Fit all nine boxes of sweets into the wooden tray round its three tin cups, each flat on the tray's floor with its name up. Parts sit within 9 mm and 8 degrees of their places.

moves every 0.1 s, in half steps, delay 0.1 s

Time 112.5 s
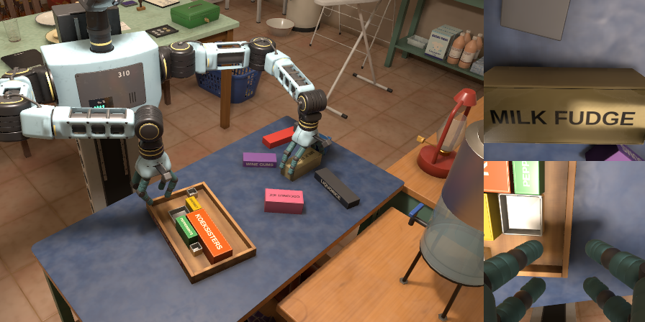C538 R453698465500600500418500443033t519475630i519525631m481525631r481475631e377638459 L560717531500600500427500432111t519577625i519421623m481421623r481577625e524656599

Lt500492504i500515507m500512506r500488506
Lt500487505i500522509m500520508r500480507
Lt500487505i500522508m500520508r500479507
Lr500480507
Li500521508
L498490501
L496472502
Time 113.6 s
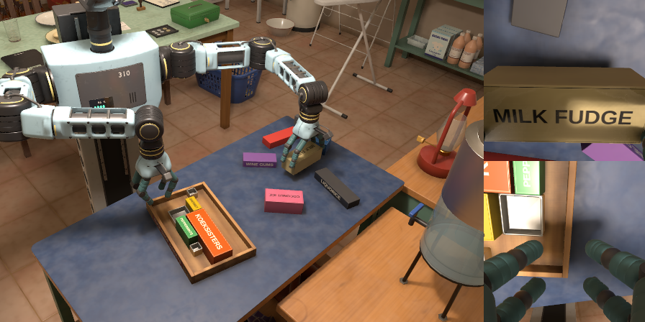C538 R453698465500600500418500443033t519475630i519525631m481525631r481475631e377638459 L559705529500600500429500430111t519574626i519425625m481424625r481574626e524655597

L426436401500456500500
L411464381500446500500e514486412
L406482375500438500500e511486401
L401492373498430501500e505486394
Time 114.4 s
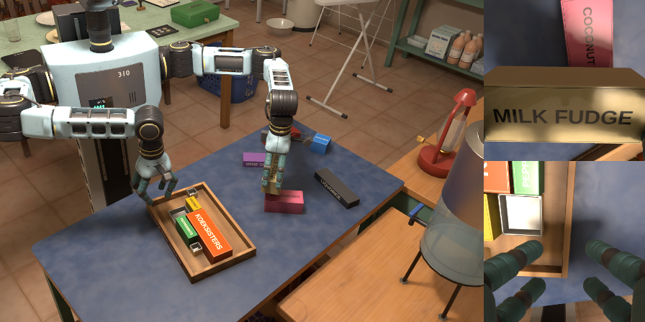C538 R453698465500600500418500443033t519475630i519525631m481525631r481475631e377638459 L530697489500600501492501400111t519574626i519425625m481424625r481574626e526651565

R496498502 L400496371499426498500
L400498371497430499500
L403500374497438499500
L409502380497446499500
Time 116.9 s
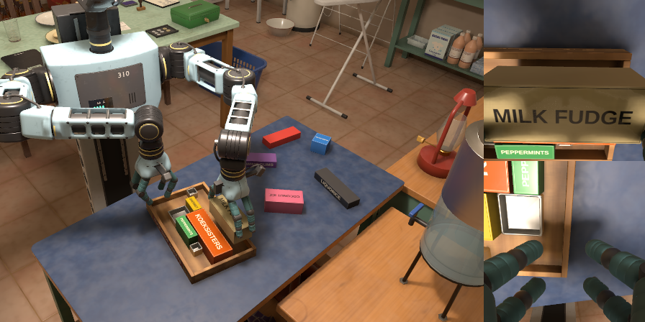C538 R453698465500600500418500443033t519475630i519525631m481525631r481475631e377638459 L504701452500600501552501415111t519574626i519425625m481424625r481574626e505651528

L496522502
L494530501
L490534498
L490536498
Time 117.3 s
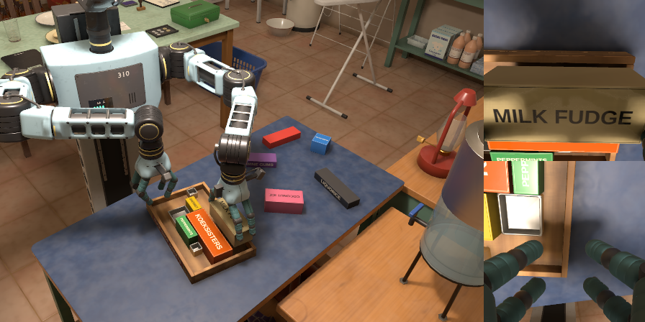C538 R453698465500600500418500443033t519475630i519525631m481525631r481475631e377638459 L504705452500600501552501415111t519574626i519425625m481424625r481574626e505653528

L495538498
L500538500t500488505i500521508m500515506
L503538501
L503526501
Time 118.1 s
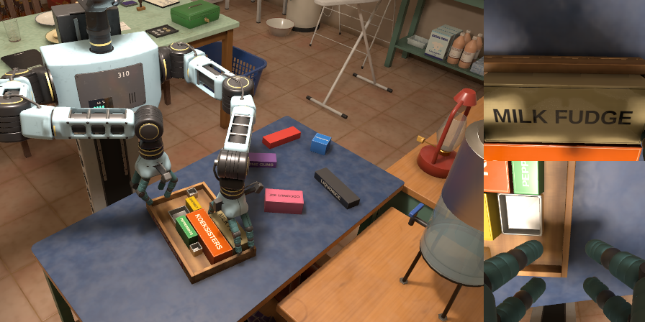C538 R453698465500600500418500443033t519475630i519525631m481525631r481475631e377638459 L504714451500600501552501415111t519574626i519425625m481424625r481574626e505656527

R456500488500502500500 L498496501t500497502i500505503m500504502r500496502
R427498479500504500500 Lt500501499i500499499m500499499r500501499
R409498474e416492484 L498490501t500503498i500497498m500497498r500503498
R409498474500504500500 L497474504
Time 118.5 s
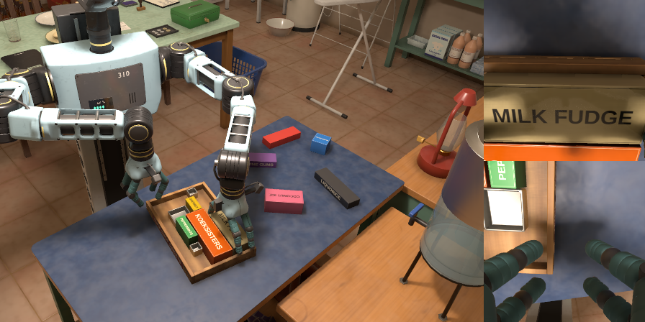C538 R444698462500600500417500444033t519475630i519525631m481525631r481475631e367638456 L504714451500600501552501415111t519576624i519422624m481422623r481576625e505656527

R423498480 L502458508
R450498489 L525450528500510500500t500502499i500498498m500499499r500503498
L556450553500520500500t500503498m500499499r500503498
L586462578498534501500m500498499r500503498
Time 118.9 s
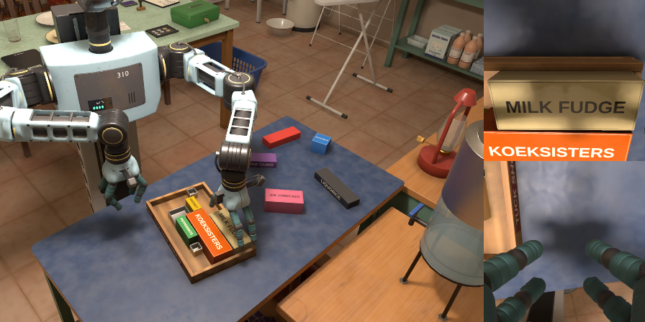C538 R434698459500600500416500445033t519475630i519525631m481525631r481475631e357637455 L507707454501600501548500412111t519578623i519420622m481421622r481579623e508653531

L604474596498546501500t500502499
L613484605500556500500
R498498501 L615488608500558500500t500501500i500499500
L610490604502554499500
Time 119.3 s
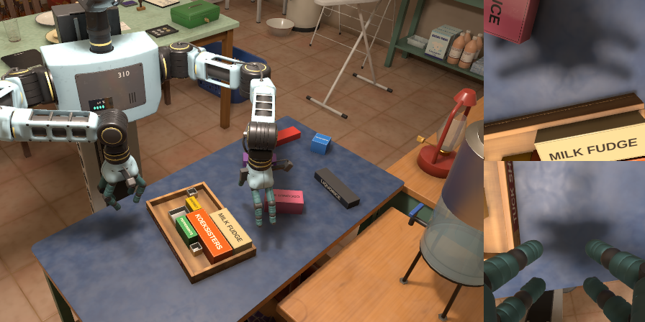C538 R434697459500600500416500445033t519475630i519525631m481525631r481475631e357637455 L525703470500600499521499402111t519581622i519419621m481419622r481580622e520652547

L601492595502546499500r500501500
L582494580502536499500
L562494561502524499500
L537496538
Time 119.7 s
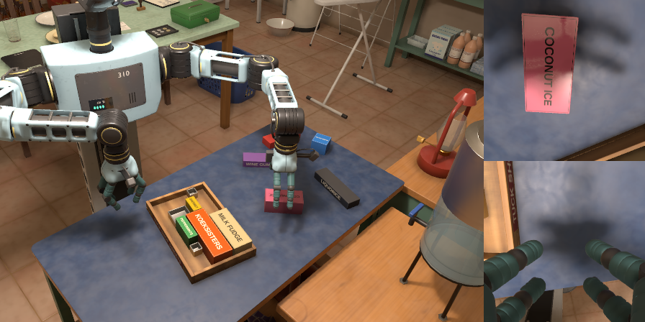C538 R434697459500600500416500445033t519475630i519525631m481525631r481475631e357637455 L540702484500600500498500400111t519581622i519419622m481419622r481581622e524653559

hold
L504498507500502500500
hold
L498498501
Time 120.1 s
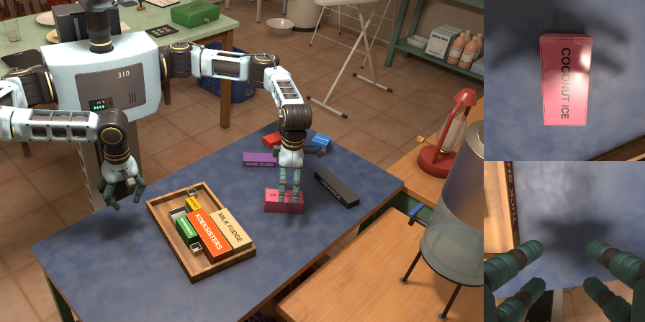C538 R434697459500600500416500445033t519475630i519525631m481525631r481475631e357637455 L543702486500600500496500400111t519581622i519419622m481419622r481581622e525653561

hold
hold
Lt500487508i500511507m500511507r500489507
hold
Lt500487507i500513508m500512508r500487508
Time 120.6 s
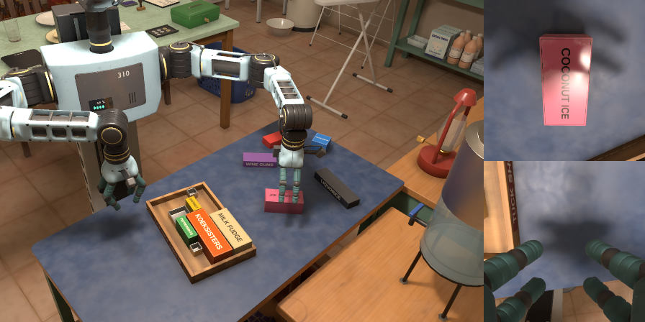C538 R434697459500600500416500445033t519475630i519525631m481525631r481475631e357637455 L543702486500600500496500400111t519572628i519425626m481426626r481574626e525653561

Lt500488503i500512505m500512505r500488505
Lt500489502i500512503m500512503r500488503
Lt500487500i500511501m500512501r500489501
Lt500488500i500513500m500513500r500488500
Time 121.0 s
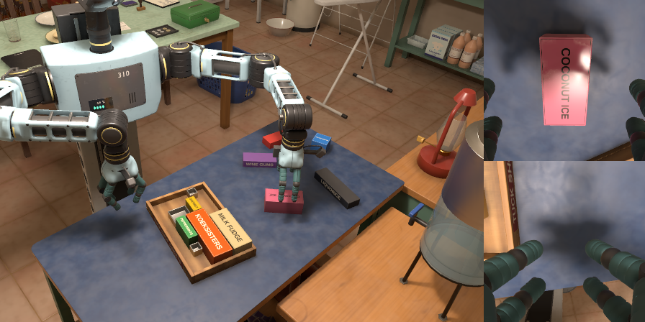C538 R434697459500600500416500445033t519475630i519525631m481525631r481475631e357637455 L543702486500600500496500400101t519557631i519439631m481440631r481560631e525653561

Lt500489500i500512500m500512500r500488500
Lt500495500i500511500m500511500r500489500
Lt500497500i500505500m500505500r500495500
Lt500499500i500501500m500501500r500500499
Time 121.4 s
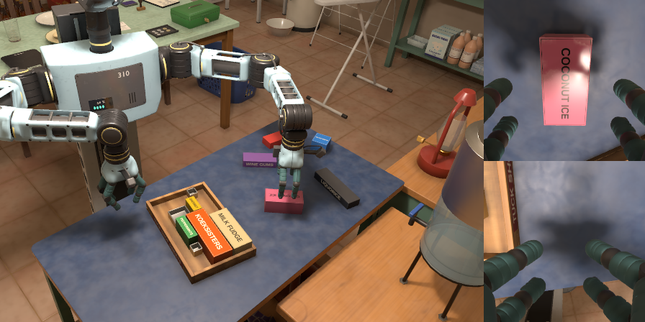C538 R434697459500600500416500445033t519475630i519525631m481525631r481475631e357637455 L543702486500600500496500400079t519547631i519452631m481452631r481549631e525653561

Lt500495500i500506500m500506500r500494500
L496508500t500499500i500501500m500501500r500499500
L495526498t500495500i500508500m500508500r500492500
L495546498t500502500i500499500m500499500r500500501
R498500501 L496564497t500502500i500499500r500501500e497518495
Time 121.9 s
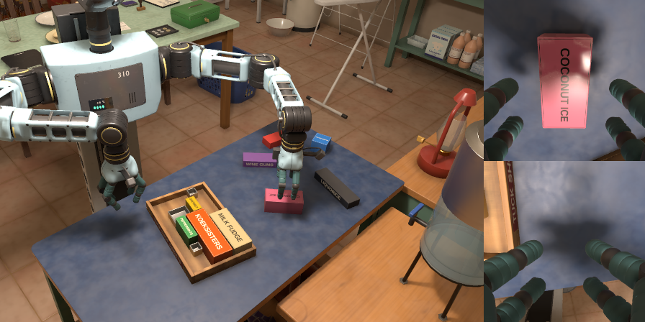C538 R434697459500600500416500445033t519475630i519525631m481525631r481475631e357637455 L542706486500600500496500400070t519543631i519456631m481457631r481544631e525654561

L497566499m500497500e499516494
L496558502
L496538502
hold
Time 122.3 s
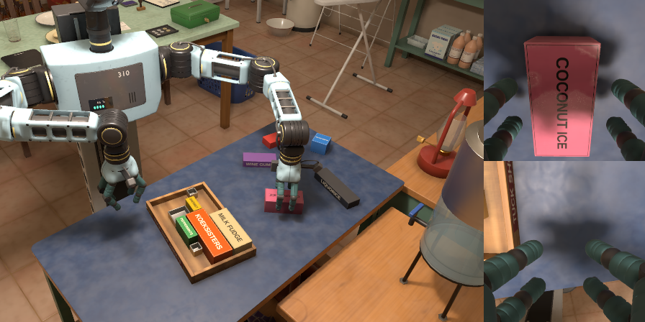C538 R434698459500600500416500445033t519475630i519525631m481525631r481475631e357637455 L542716486500600500496500400075t519546631i519454631m481454631r481546631e525656560

L498506501
hold
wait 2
Lt500488500i500512500m500511500r500488500
hold
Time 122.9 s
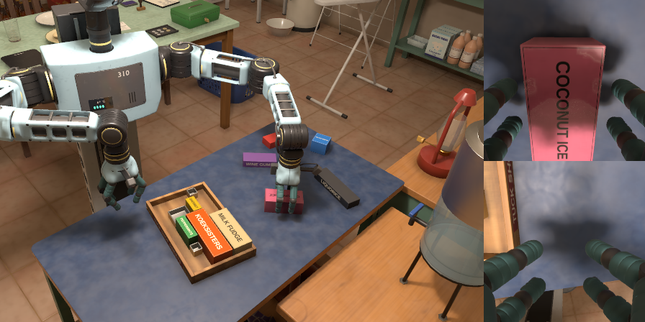C538 R434698459500600500416500445033t519475630i519525631m481525631r481475631e357637455 L542717486500600500496500400075t519546631i519455631m481454631r481546631e525657560

Lt500488500i500512500m500511500r500488500
Lt500499500i500502500m500502500r500498500
Lt500495499i500508499m500508499r500492499
Lt500490498i500516497m500515497r500485497
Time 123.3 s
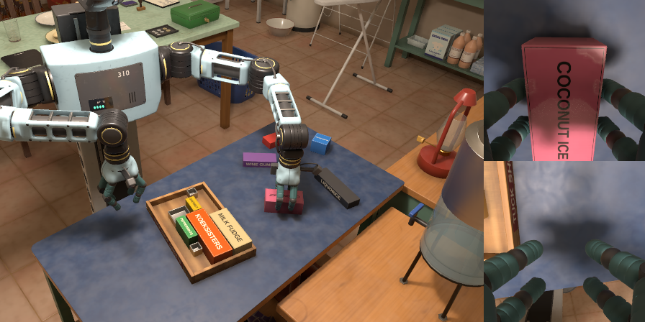C538 R434698459500600500416500445033t519475630i519525631m481525631r481475631e357637455 L542717486500600500496500400049t519533631i519467631m481467631r481533631e525657560

Lt500487497i500521496m500520496r500480496
Li500519496r500482496
L496488502
L496470502
L492442502500498500500
L484414499500496500500
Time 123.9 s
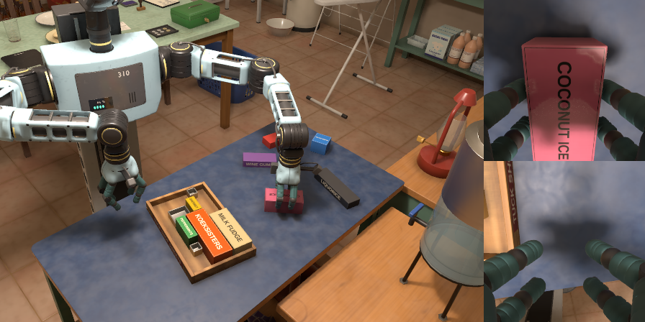C538 R434698459500600500416500445033t519475630i519525631m481525631r481475631e357637455 L542715486500600500496500400049t519532630i519467631m481467631r481532631e525656561

L456404497500492500500
L417412495500486500500
L382434492502478499500
L357462491502472499500
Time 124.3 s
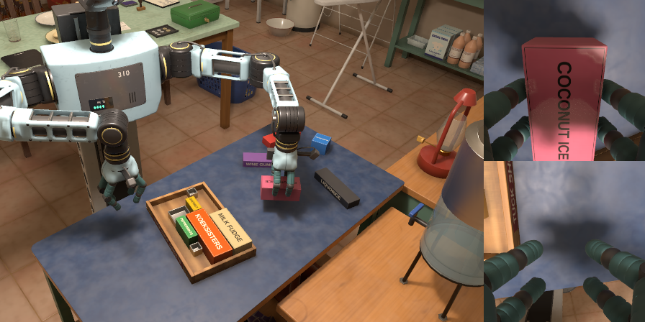C538 R434698459500600500416500445033t519475630i519525631m481525631r481475631e357637455 L534701485500600500501500400049t519532630i519467631m481467631r481532631e525651561

L345482490500466500500
L341494490501464502500e489490470
L341498490501462502500
L340498489501462502500
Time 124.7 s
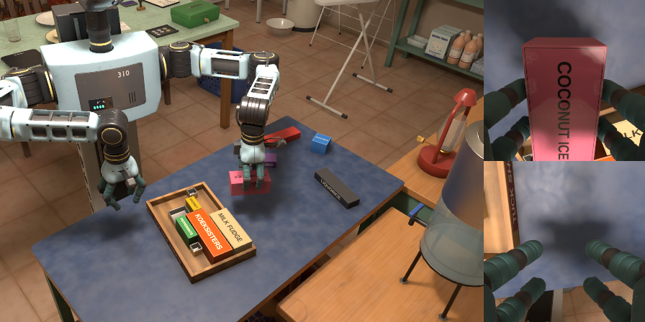C538 R434698459500600500416500445033t519475630i519525631m481525631r481475631e357638455 L510697483501600500520500402049t519532630i519467631m481467631r481532631e523649557

L338500489501462502500
L338500489501464502500
L343502491501468502500
L352504491501472502500
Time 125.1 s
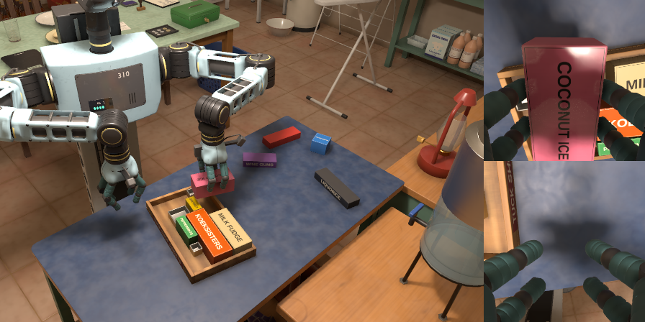C538 R434698459500600500416500445033t519475630i519525631m481525631r481475631e357638455 L484697481501600500540500408049t519532630i519467631m481467631r481532631e518648546

L372510495499478503500
L400516497499484503500
L434516497
L464512500
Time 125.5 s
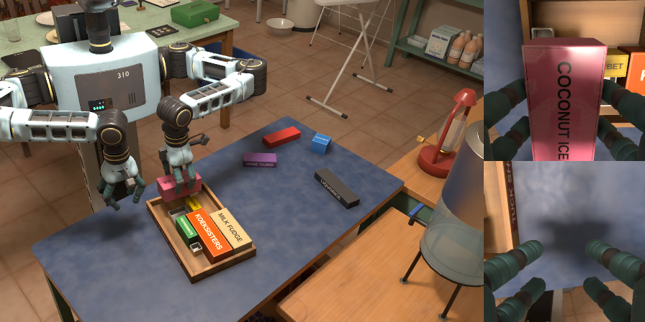C538 R433698459500600500416500445033t519475630i519525631m481525631r481475631e357638455 L464699479501600501551500414049t519532630i519467631m481467631r481532631e513648537

hold
hold
hold
hold
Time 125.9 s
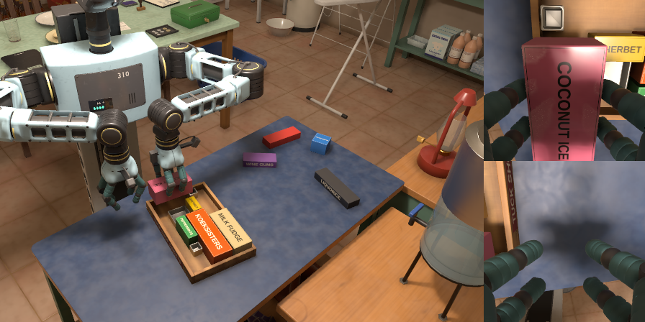C538 R434698459500600500416500445033t519475630i519525631m481525631r481475631e357638455 L461700479500600500552500414049t519532630i519467631m481467631r481532631e512649536

L500504504
L501512506
L503520505497500499500
L502526504496500497500
L499528503493500490500
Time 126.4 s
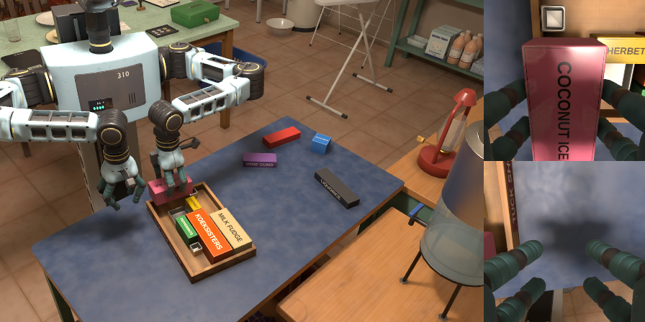C538 R434698459500600500416500445033t519475630i519525631m481525631r481475631e357638455 L461703479500600500552500414049t519532630i519467631m481467631r481532631e513650536

L499528503489500483500
L497526504490500485500
L497522504
L493514504
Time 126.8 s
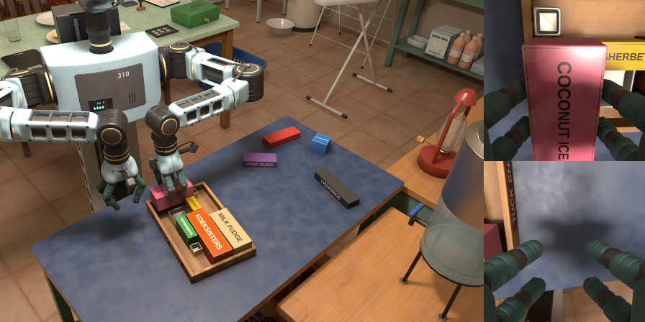C538 R433698459500600500416500445033t519475630i519525631m481525631r481475631e357638455 L462708479508600495551492415049t519532630i519467631m481467631r481532631e512650535

L488508504
L490506503502500504500
L496510502506500508500
L504518498508500512500
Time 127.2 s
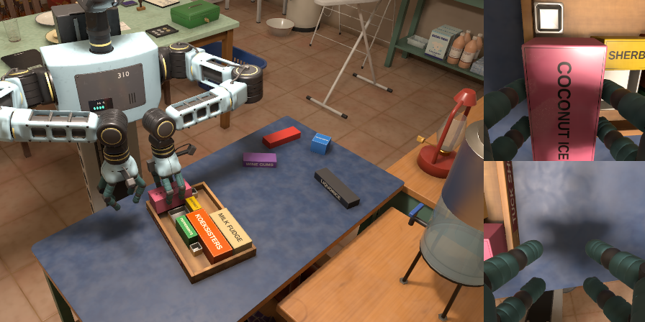C538 R434698459500600500416500445033t519475630i519525631m481525631r481475631e357638455 L460710480508600495551492415049t519532630i519467631m481467631r481532631e512651535

L505526497509500513500
L504526498505500511500
L503522501
hold
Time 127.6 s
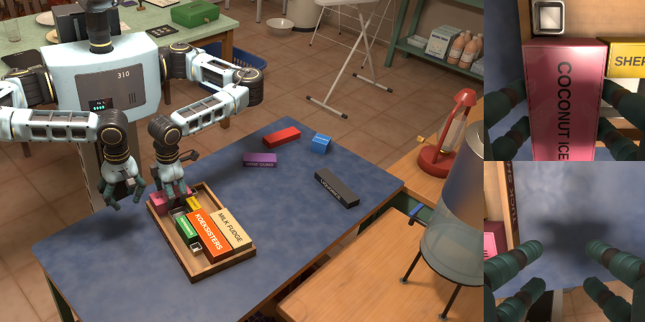C538 R434698459500600500416500445033t519475630i519525631m481525631r481475631e357638455 L461714479501600500552499414049t519532630i519467631m481467631r481532631e512655536

L499506503
hold
hold
Rt500495500i500505500m500505500r500495500 Lt500494500i500510499m500509499r500491499
L498500501t500499500i500499500m500499500r500499500
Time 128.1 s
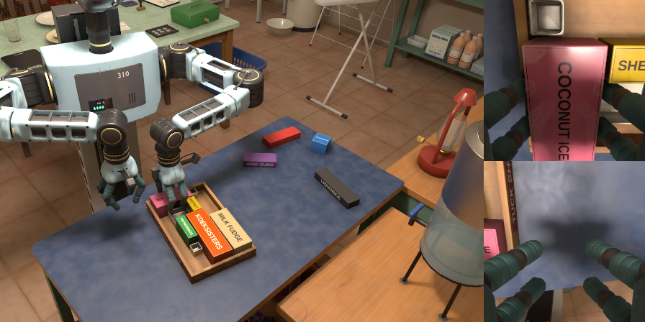C538 R433698459500600500416500445035t519474631i519526631m481525631r481474631e357638455 L461715479500600500552500414049t519533631i519467631m481467631r481532631e513655536

L498498501t500502500i500498500m500498500r500502500
L499494503t500504500i500496500m500496500r500504500
L499476503t500505500i500495500m500495500r500506500
Rm500501500 L503458505t500505500
